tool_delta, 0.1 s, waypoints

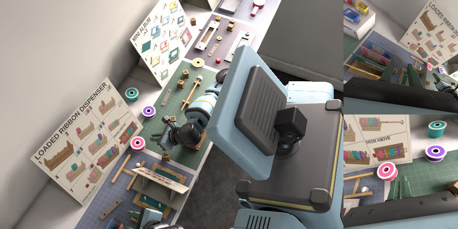R -87 1191 667, -71 63 30, 41 2 91, 7. L -138 1004 265, -61 68 41, 28 -30 91, 36. Base. Camera 1235, -1 84 55, 100 1 0

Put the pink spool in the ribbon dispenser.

R525473492510501492533 L500499499 B500500500
